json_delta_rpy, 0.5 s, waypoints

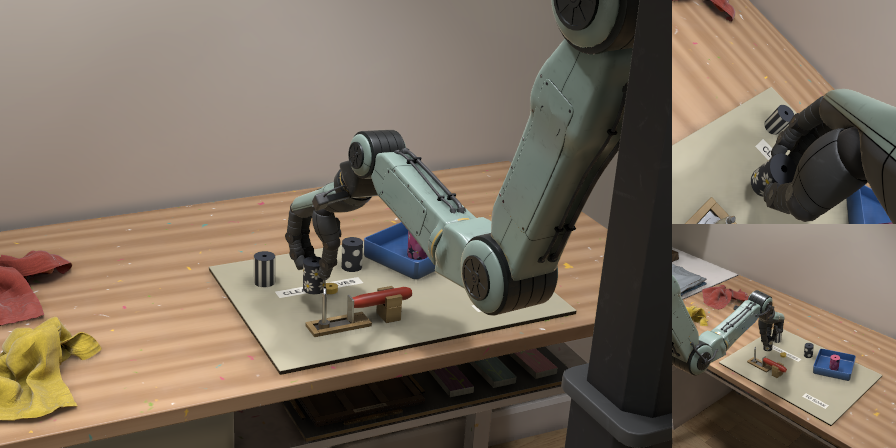R 676 79 94, 1 0 -100, 97 24 1, 28, tips 19 31 149, 31 79 150, 8 78 150, -13 49 73. Base. Camera -833 725 933, 83 -37 -42, -40 -92 2

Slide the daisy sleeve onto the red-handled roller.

{"arm": {"position": {"x": -53.5, "y": 8.0, "z": 78.8}, "rotation": {"roll": 0.0, "pitch": 0.2, "yaw": 0.0}, "grip": 0.12, "thumb": {"thumb_x": 2.1, "thumb_y": 20.1, "thumb_z": -5.4}, "index": {"index_x": -1.8, "index_y": -11.5, "index_z": -3.0}, "middle": {"middle_x": 0.0, "middle_y": -9.1, "middle_z": -3.7}, "ring": {"ring_x": 0.0, "ring_y": 2.0, "ring_z": -5.0}}, "base": {"forward": -0.3, "left": 0.0, "turn_left": 0.0}}
